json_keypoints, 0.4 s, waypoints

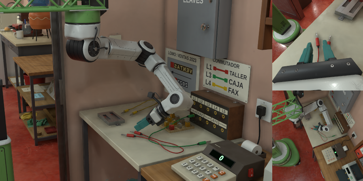R 562 -64 58, -50 60 -62, 77 64 1, 33. Base. Camera -308 -1335 664, 54 80 -27, 83 -56 0
{"arm": {"points": [622.1, -136.3, 132.8, 542.1, -80.9, 57.8, 582.6, -47.1, 58.1]}, "base": [0.0, 0.0, 0.000]}

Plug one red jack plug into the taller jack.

{"arm": {"points": [599.0, -111.5, 94.0, 518.2, -56.1, 19.9, 558.7, -22.3, 19.8]}}
